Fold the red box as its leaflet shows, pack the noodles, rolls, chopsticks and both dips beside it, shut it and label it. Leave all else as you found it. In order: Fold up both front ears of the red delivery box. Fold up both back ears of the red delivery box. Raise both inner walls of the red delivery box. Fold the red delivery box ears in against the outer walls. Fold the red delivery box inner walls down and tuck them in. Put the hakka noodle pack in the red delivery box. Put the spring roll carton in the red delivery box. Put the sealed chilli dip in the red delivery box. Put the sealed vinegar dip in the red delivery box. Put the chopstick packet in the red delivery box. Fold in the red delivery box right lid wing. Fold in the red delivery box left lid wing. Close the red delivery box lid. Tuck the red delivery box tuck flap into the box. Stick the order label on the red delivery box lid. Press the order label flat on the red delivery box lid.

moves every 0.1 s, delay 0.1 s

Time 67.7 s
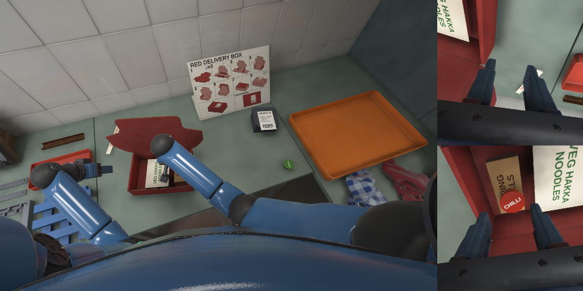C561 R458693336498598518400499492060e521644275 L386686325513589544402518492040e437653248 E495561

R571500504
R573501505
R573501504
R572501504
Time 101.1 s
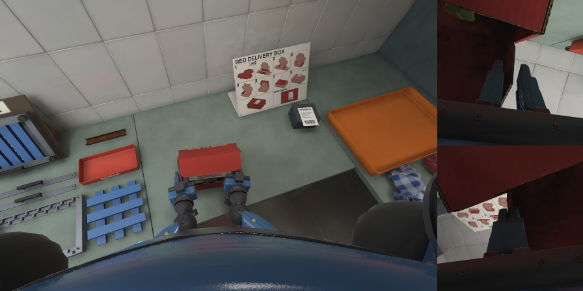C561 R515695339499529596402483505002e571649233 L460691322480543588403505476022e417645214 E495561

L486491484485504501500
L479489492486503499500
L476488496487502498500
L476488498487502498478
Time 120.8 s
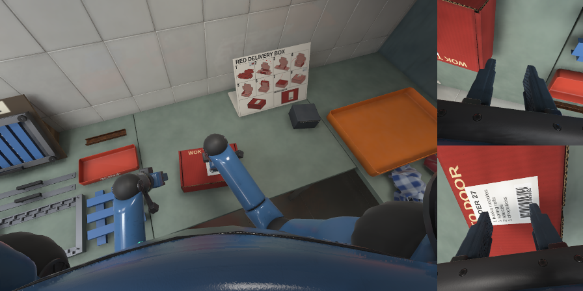C561 R493699339500600506517506402052e538650270 L441686317508589544403516484040e448649213 E495561

R500519503494501499500
R501510500
R501507499
hold
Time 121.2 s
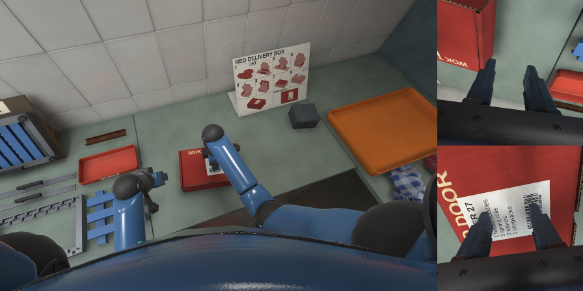C561 R493703341500600501516501401053e536649274 L441686317508589544403516484040e448649214 E495561

hold
R504482494507501501508
R511459490514503504500
R527457489514509507500
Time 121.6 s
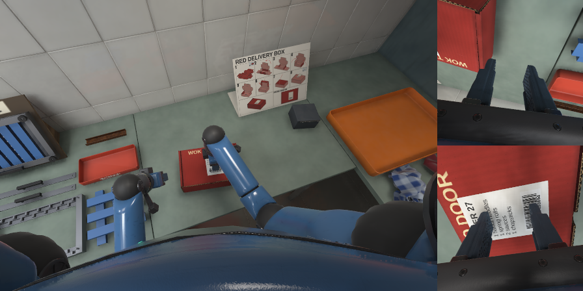C561 R495698339498600509515509402052e541651265 L441686317508589544403517484040e448649213 E495561

R546469488511515510500
R556478488509518512500
R559483490507519513500
R560485491506519513500
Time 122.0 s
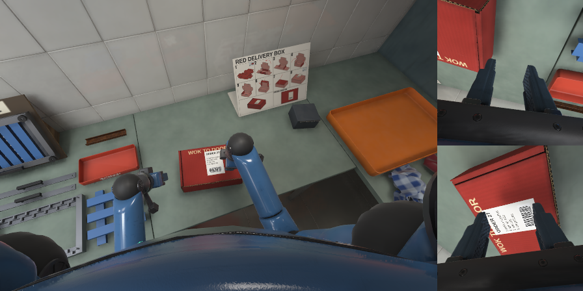C561 R514685335486596526490525404060e552653247 L441686317508589544403517484040e448649214 E495561

R558486491506519512500
R548488492505516510500
R535490494504512507500
R520494497502507503500
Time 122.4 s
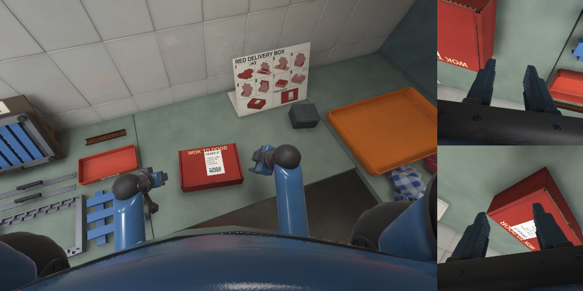C561 R537679331478590537462527412060e551651233 L441686317508589544403517484040e448649213 E495561

hold
hold
R500500500
hold
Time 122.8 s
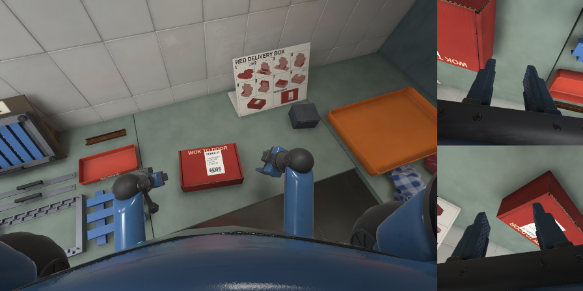C561 R540679331478589539458528413060e550651232 L441686317508589544403517484040e448649213 E495561

hold
hold
hold
hold
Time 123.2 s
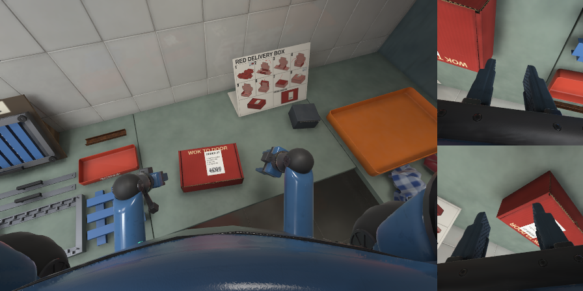C561 R540678331478589539458528414060e550651232 L441686317508589544403517484040e448649214 E495561

hold
hold
hold
hold
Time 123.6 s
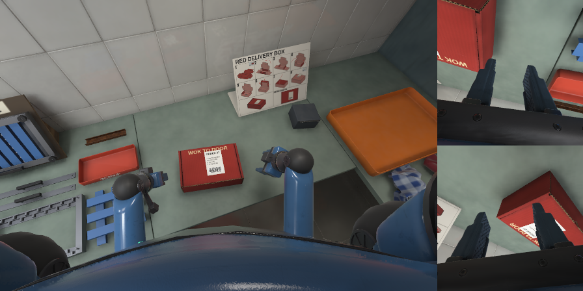C561 R540679331478589539458528414060e550651232 L441686317508589544403517484040e448649213 E495561

hold
hold
hold
hold
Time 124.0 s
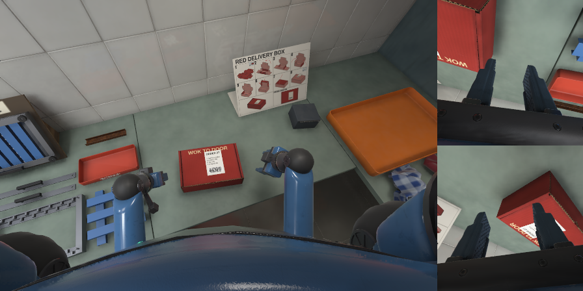C561 R540678331478589539458528414060e550651232 L441686317508589544403517484040e448649213 E495561

done
